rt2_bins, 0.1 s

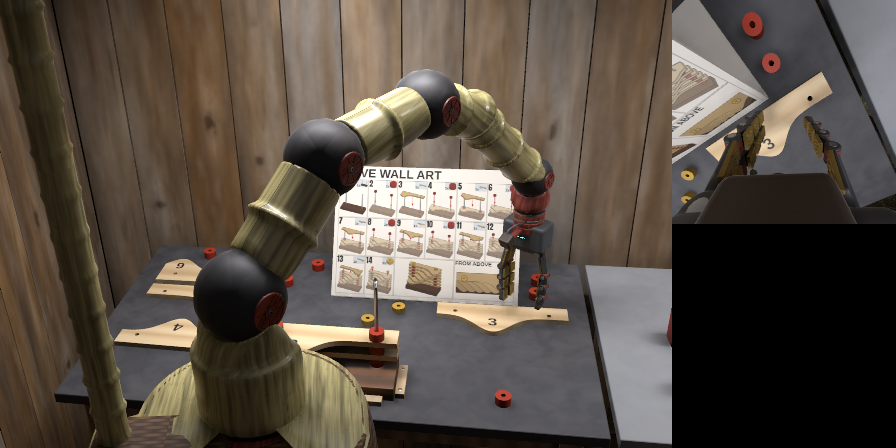R 550 -527 64, 0 0 -100, -67 -75 0, 64. Camera -888 -145 1015, 88 1 -47, -2 -100 -4

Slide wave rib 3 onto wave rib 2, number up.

0 128 126 128 128 128 114 131
